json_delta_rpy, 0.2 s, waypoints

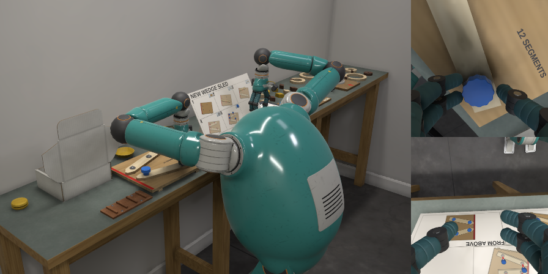R 318 -398 168, 0 0 -100, 0 100 0, 49, tips 0 -34 146, 12 32 147, -12 32 147. L 407 11 62, 0 0 -100, 78 -63 0, 38, tips 0 28 146, 12 -27 147, -12 -27 147. Base. Camera -727 1209 865, 59 -70 -40, -76 -64 0

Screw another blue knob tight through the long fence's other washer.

{"right": {"position": {"x": 0.0, "y": 0.0, "z": -0.4}, "thumb": {"thumb_x": 0.0, "thumb_y": 0.4, "thumb_z": 0.1}, "index": {"index_x": 0.0, "index_y": 0.4, "index_z": 0.1}, "middle": {"middle_x": 0.0, "middle_y": 0.4, "middle_z": 0.1}}, "left": {"position": {"x": 0.3, "y": 0.9, "z": -0.7}, "rotation": {"roll": 0.2, "pitch": 0.2, "yaw": 29.9}, "grip": 0.29, "thumb": {"thumb_x": 0.0, "thumb_y": -2.4, "thumb_z": 0.0}, "index": {"index_x": 0.0, "index_y": 2.4, "index_z": 0.0}, "middle": {"middle_x": 0.0, "middle_y": 1.9, "middle_z": 0.0}}, "base": {"forward": 0.0, "left": -0.2, "turn_left": 0.0}}
